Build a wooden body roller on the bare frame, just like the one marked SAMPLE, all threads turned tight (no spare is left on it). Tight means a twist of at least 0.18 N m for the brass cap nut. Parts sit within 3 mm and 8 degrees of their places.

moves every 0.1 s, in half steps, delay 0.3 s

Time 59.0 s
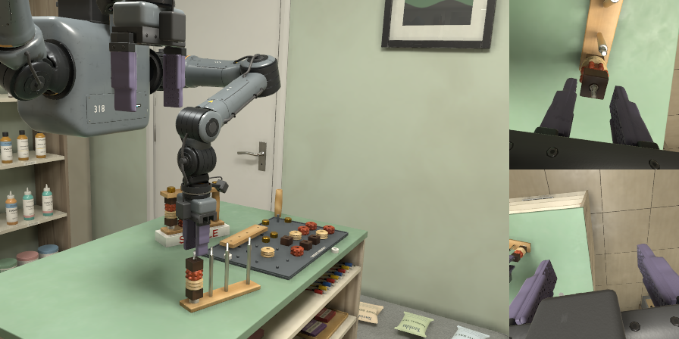C511 R467513418500600500458500409094e399443451 L471602521500600500567500425039e505501578

L565504582
L565506582
L565504580
L565504582e507490592
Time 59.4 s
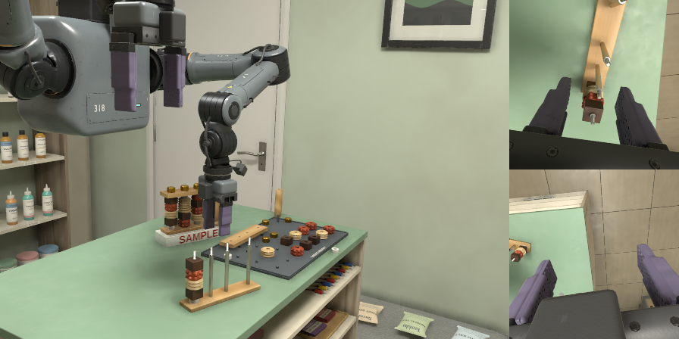C511 R467512418500600500458500409094e399443451 L483596536500600500567500426051e513495596

L565504582
L565504580
L567504581
L567504583
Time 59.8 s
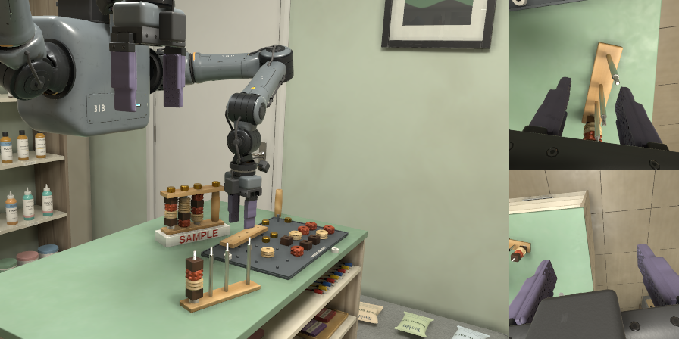C511 R467513418500600500458500409094e399443451 L498597555500600500567500426051e516494617

L565504582e483492576
L565504580
L565504580
L565508580e478522567
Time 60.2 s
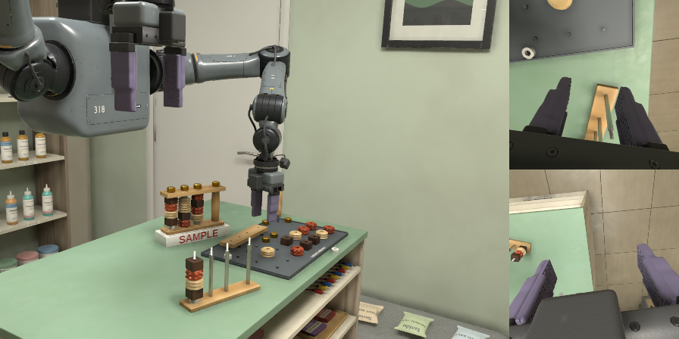C511 R467513418500600500458500409094e400444451 L513598573500600500567500426051e514494638

L563518578
L555544569
L542566555e493544521
L529582537
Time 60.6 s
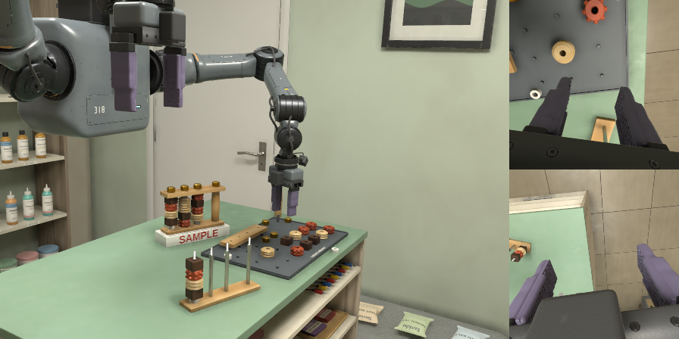C511 R467513418500600500458500409094e400444451 L527599591500600500567500425051e510495653

L517586523
L509572507
L502552502
L500526500
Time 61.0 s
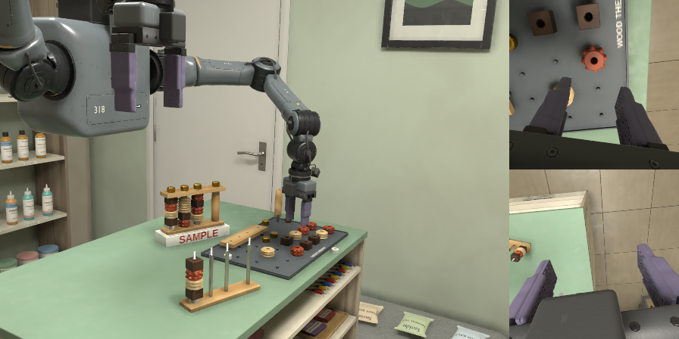C511 R467513418500600500458500409094e400444451 L537612604500600500567500426051e508504658

hold
hold
L500500500
L500504500
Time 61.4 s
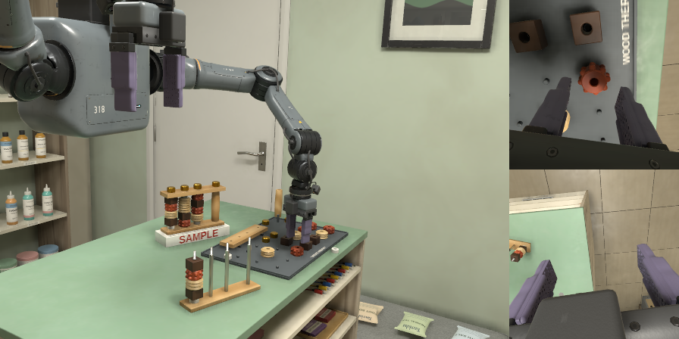C511 R467513418500600500458500409094e400444451 L538624605500600500567500425051e509509655

L500520502
L500538502500502500500
L500544502
L500538500
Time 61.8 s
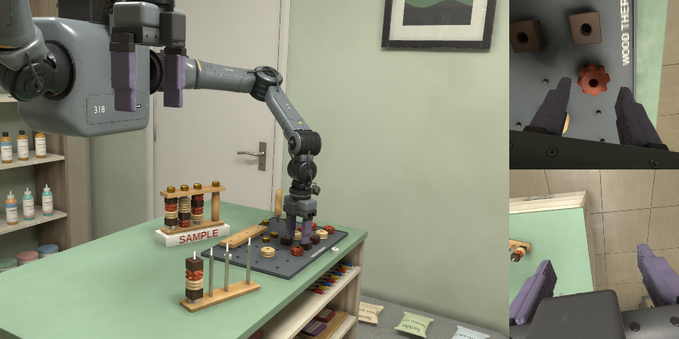C511 R467513418500600500458500409094e400444451 L538625605500600500567500426051e509510655

L500522500
hold
hold
L500498500500500500460
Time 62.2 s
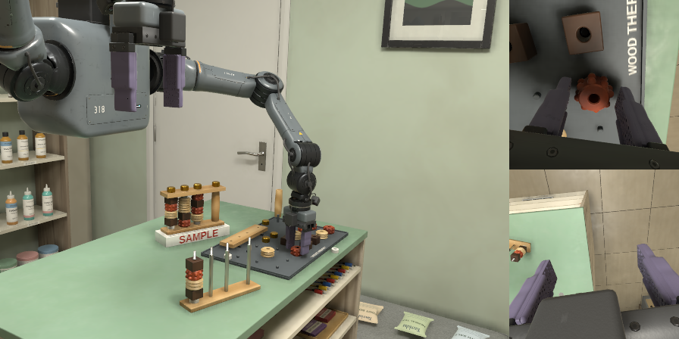C511 R467513418500600500458500409094e400444451 L538634605500600500566500425051e510514653

L500500500500500500460
L500500500500500500460
hold
L500500500500500500460
L500500500500500500490
L500500500500500500490
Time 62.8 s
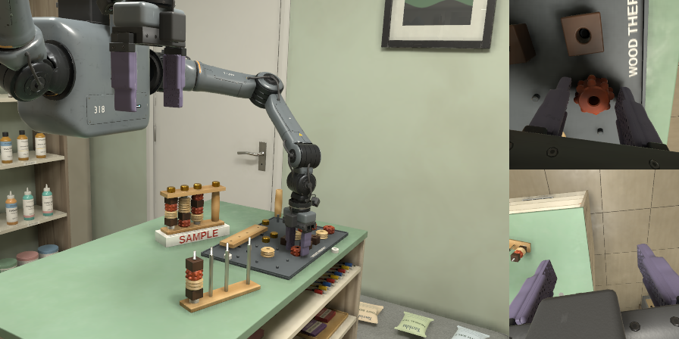C511 R467513418500600500458500409094e400444451 L538634605500600500566500425047e510515652

L500500500500500500490
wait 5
L500472500
L500440500e495464521
L500416498e495452523
L495402493
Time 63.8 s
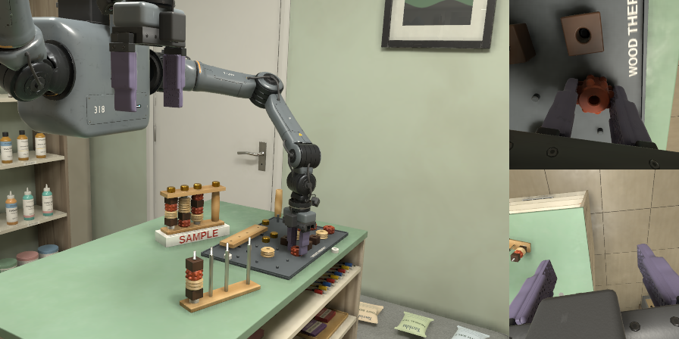C511 R467513418500600500458500409094e400444451 L538633605500600500566500425037e510515652

L488396484
L481400477
L470414459
L456430443e509466477
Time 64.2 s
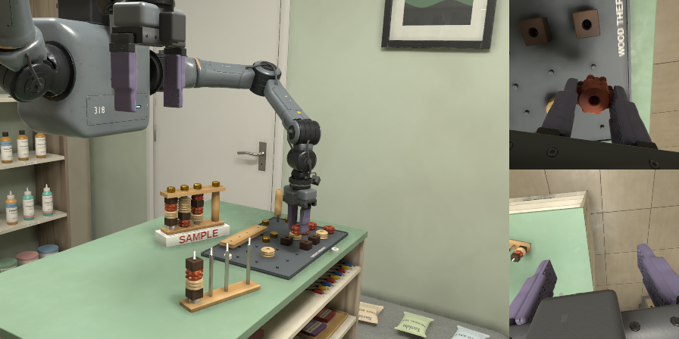C511 R467513418500600500458500409094e400444451 L537614604501600500566499425037e508506658

L442458427
L437484418
L434498415
L434498415
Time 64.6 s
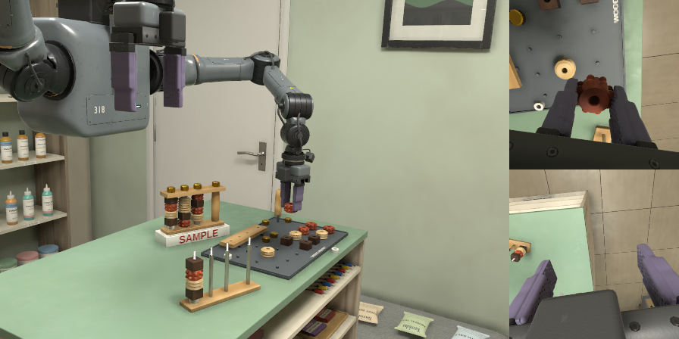C511 R467512418500600500458500409094e400444451 L529596594501600500566500425037e508497658

L434500415e522500418
L434500413e521498416
L434500415e515504411
L434500415e510506406
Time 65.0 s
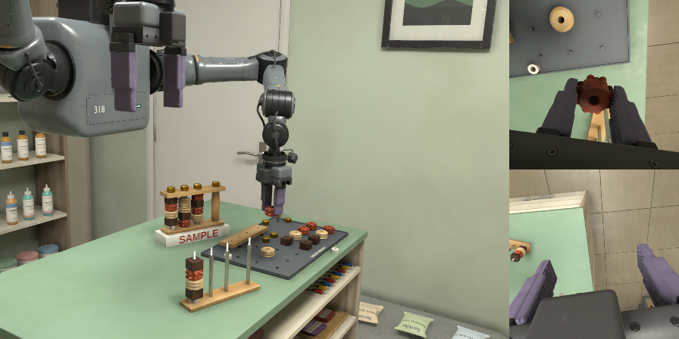C511 R467513418500600500458500409094e400444451 L515595575500600500566500425037e513497644

L434500415e504502404
L434500413e495484394
L434502413e489484395
L435502418e484498403
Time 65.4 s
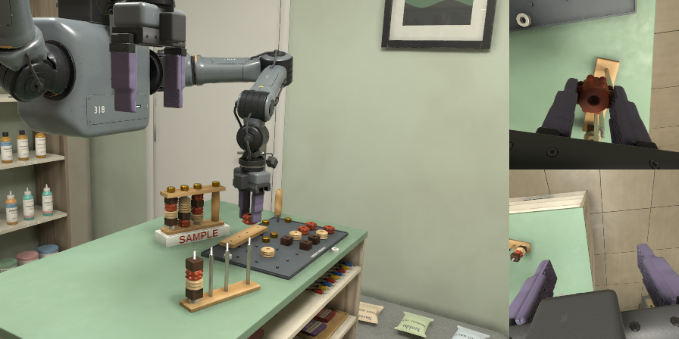C511 R467513418500600500458500409094e400444451 L500595556500600500566500425037e517498624

L435502420e478508406
L441502422e473508411
L453502438
L468504459
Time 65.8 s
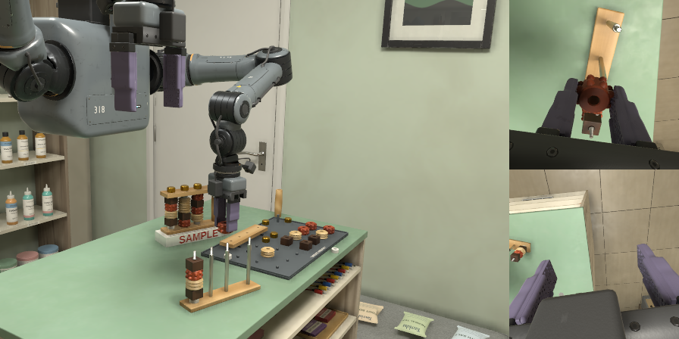C511 R467513418500600500458500409094e400444451 L487595540500600500566500425037e514496600

L485502480
L495500493
hold
hold
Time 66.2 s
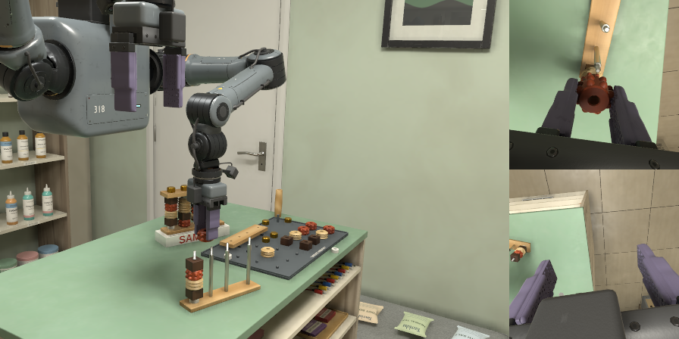C511 R467513418500600500458500409094e400443451 L476596526500600500566500425037e509498584

L514508512
L527520522
L522528517
L507532505
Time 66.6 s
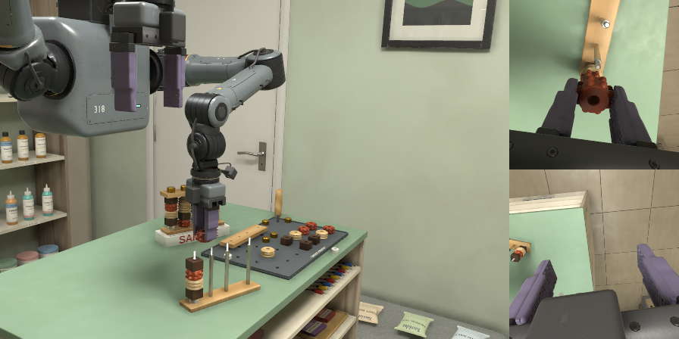C511 R467513418500600500458500409094e400444451 L476596525500600500566500425037e508498584

L500532500
L500534500
L500540502
L500546500
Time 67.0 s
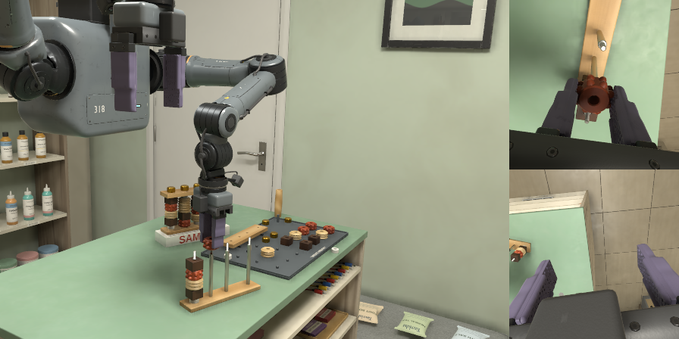C511 R467513418500600500458500409094e400444451 L479603528500600500566500425037e510502587

L500556500
L500560500
L500556500e492530489
L500546500500498500512
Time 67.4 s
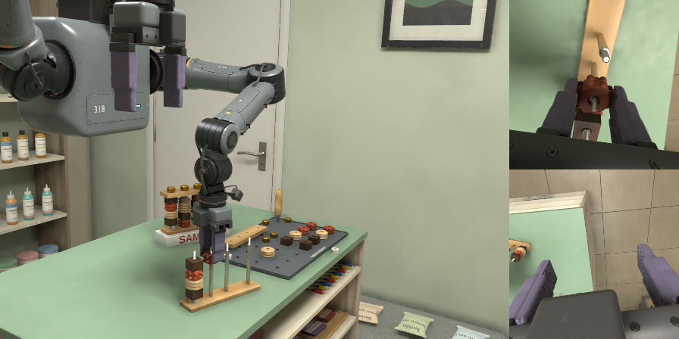C511 R467513418500600500458500409094e400444451 L480612528500600500566500425037e509507586

L500524500
L500506500498500500500
hold
hold
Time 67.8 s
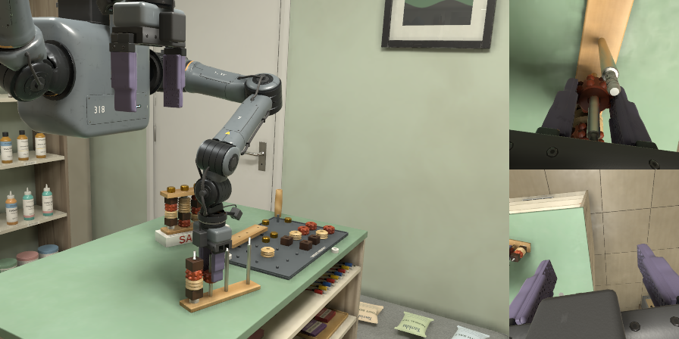C511 R467513418500600500458500409094e400444451 L479624528500600501567501425037e507515584

hold
L500500500
hold
hold
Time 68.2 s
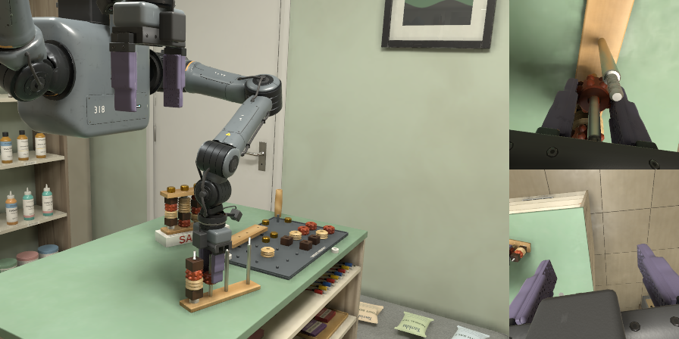C511 R467513418500600500458500409094e400444451 L479624528500600500566500425037e508515584

hold
L500474500
L500444500
L502422498
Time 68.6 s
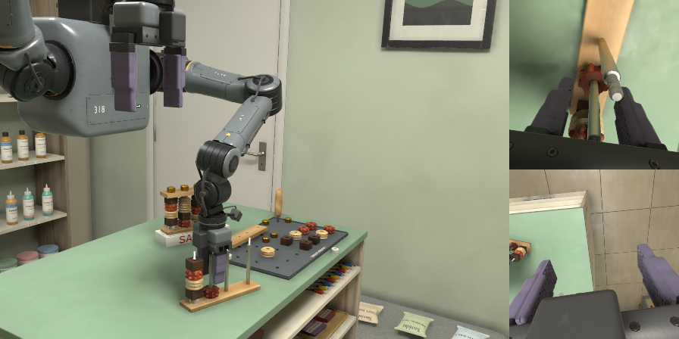C511 R467513418500600500458500409094e400444451 L479624528500600500567500425049e508515584

L502408502
Re500500500 L508408515e511436524
L516422531502498500492
L530456557502494500500
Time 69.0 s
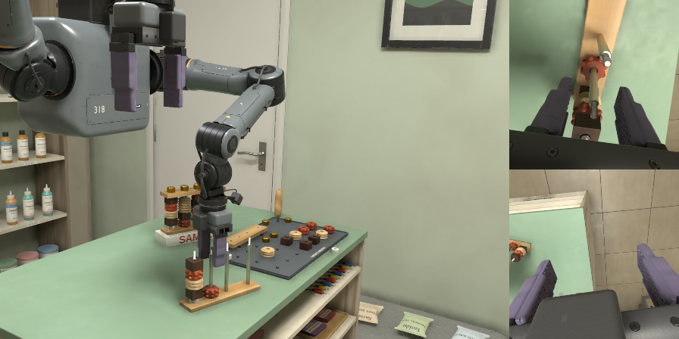C511 R467513418500600500458500409094e400444451 L479610528500600499566499425049e509509586

L541492581500492500500
L545510590500492500500
L547514590500494500500e516498597
L547514590502494500500e510498597
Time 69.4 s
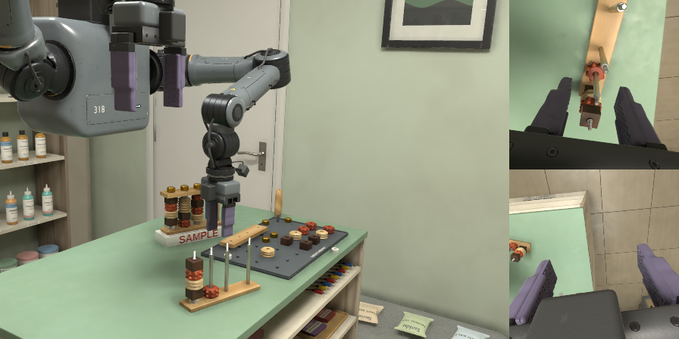C511 R467512418500600500458500409094e400444451 L483597535501600500568500427049e513498595

L547514590502492500500e504502598
L545514590500492500500e497498601
L547514590500492500500
L547514590500492500500
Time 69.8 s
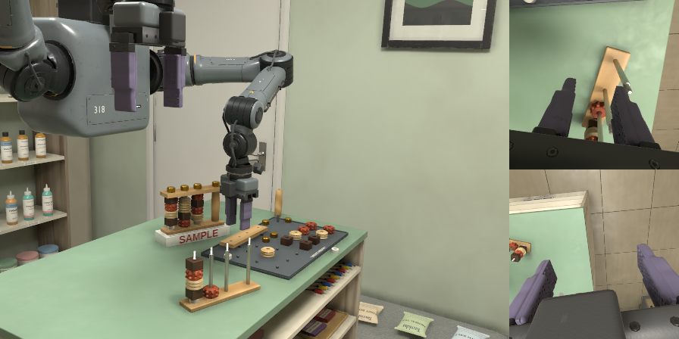C511 R467513418500600500458500409094e400444451 L494599555500600500572500430041e516498617

L545514590500492500500
L547514590500492500500
L550514588500492500500e470498582
L547514590502492500500e467502576
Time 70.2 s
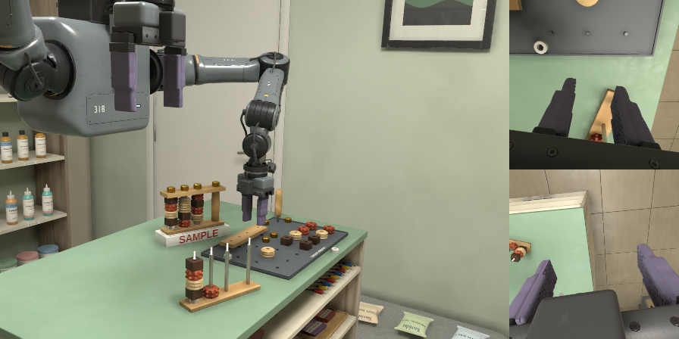C511 R467513418500600500458500409094e399444451 L505603578500600500577500436041e514498639

L546514588500494500500e460520577
L545514592500492500500e457522574
L547514590500492498500
L548520586500492498500
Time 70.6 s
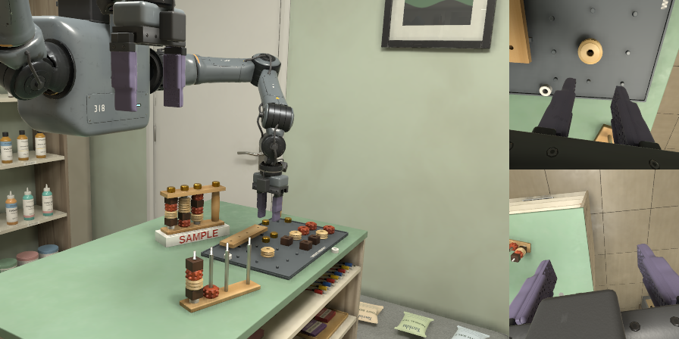C511 R467513418500600500458500409094e399443451 L516606598500600500580500440041e508499659

L542530583500494500500
L536548570502494500500
L527562552e491528509
L516558529500498498500e500526498
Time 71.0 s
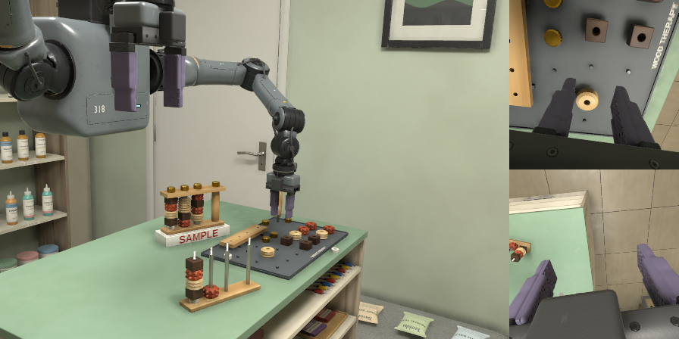C511 R467513418500600500458500409094e399444451 L527610617500600499584500445041e498503673

L506544513
L504524503
hold
hold
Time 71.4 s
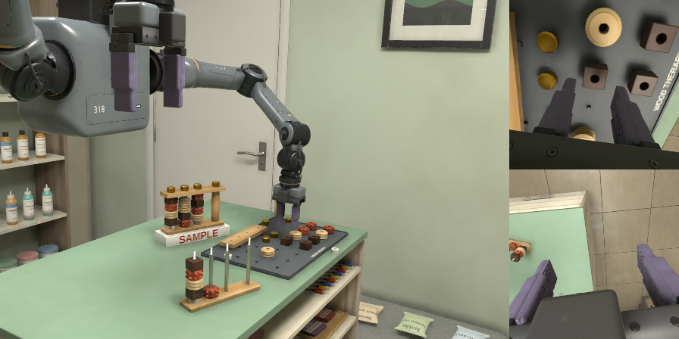C511 R467513418500600500458500409094e400444451 L531622628500600500585500447041e496508675

hold
L498520498500502500500
L499540496500504500500
L497546495
L498538500
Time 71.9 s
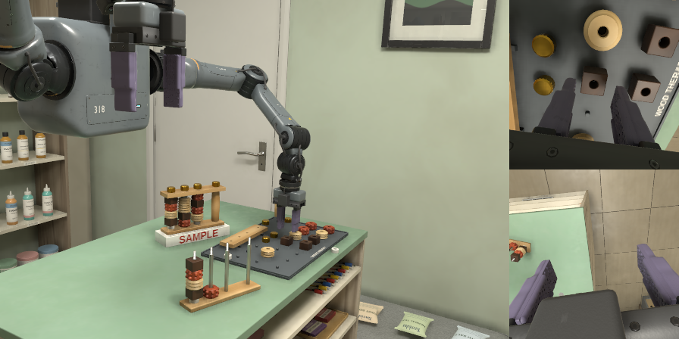C511 R467513418500600500458500409094e400444451 L532624628500600500585500447041e497509675

L500522500
hold
hold
L500498500500500500460
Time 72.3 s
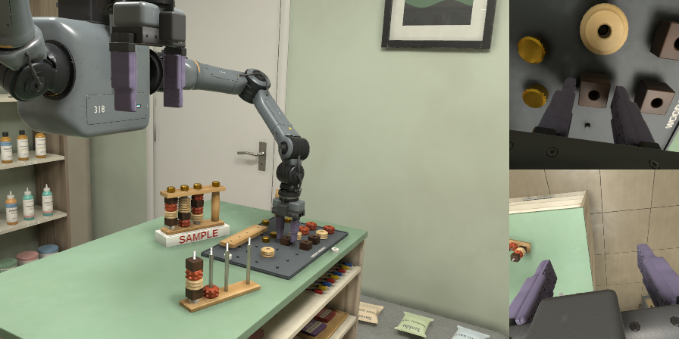C511 R467513418500600500458500409094e400444451 L531633627500600500584500446041e499513671

hold
L500500500
hold
hold
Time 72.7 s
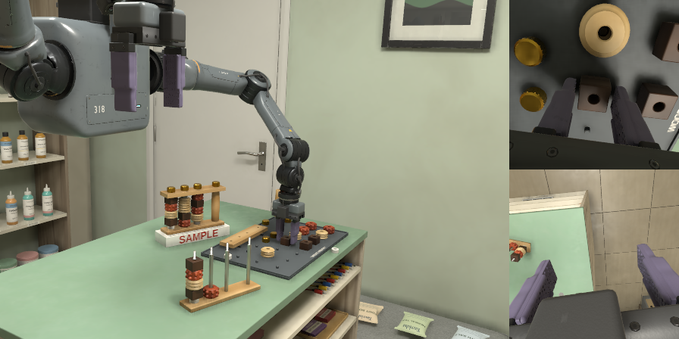C511 R467513418500600500458500409094e400444451 L531634627500600500584500446041e500513671

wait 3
L500474500
L497446493
L484434471500504500500
L468436443500506502500
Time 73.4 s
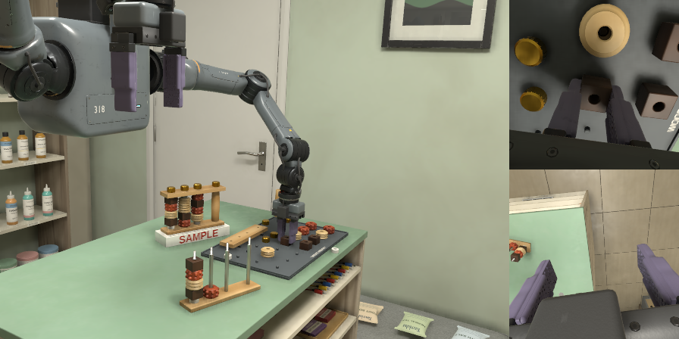C511 R467513418500600500458500409094e400444451 L531634627500600500584500446030e500513671

L459450423500506502500e520482477
L456464415500508500500
L452470412500508500500
L451474410500508502500
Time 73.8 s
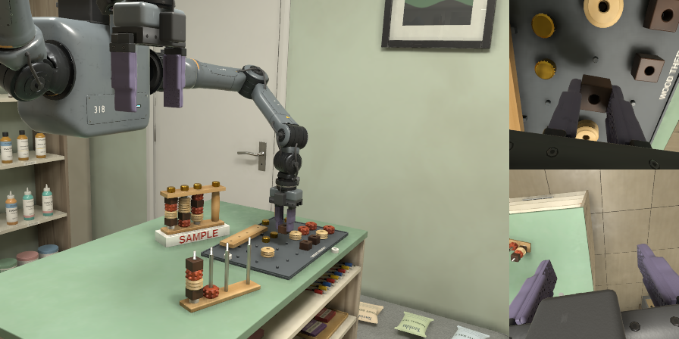C511 R467513418500600500458500409094e400444451 L528621621500600500583500444030e498509674

L451474408500508502500e538496433
L451474408500508500500e539490427
L451476410500508500500
L450476412502508500500
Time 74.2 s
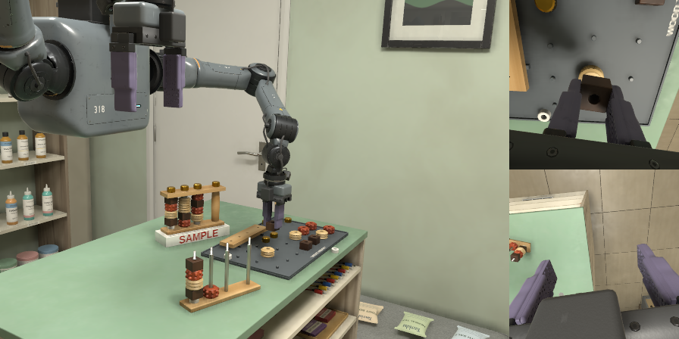C511 R467513418500600500458500409094e400444451 L518614604500600500580500440030e505507664

L451474410500508500500
L451474410500508500500
L451474410500508502500e517490399
L451474408500508502500e511484397
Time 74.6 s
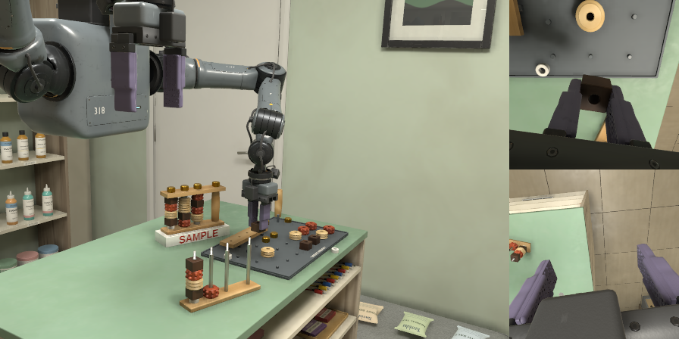C511 R467513418500600500458500409094e400444452 L506608581500600500575500434030e513506646

L453474410500508500500e504470393
L450474412500508500500e496466392
L453476410500508500500
L451478408498508500500e480480400
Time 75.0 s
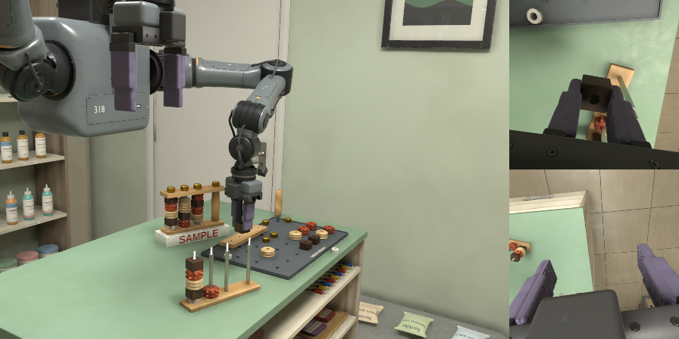C511 R467512418500600500458500409094e400444451 L495602560500600500571500430030e517504624

L450486412498506500500e472472401
L455492419500504500500e469482408
L465496434e474498431
L475500454
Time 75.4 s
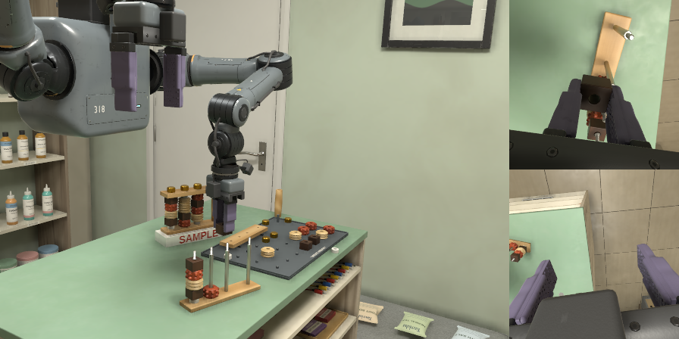C511 R467513418500600500458500409094e400444451 L484596540500600500567500425030e514498600

L487502478
hold
L500500500
L500500500
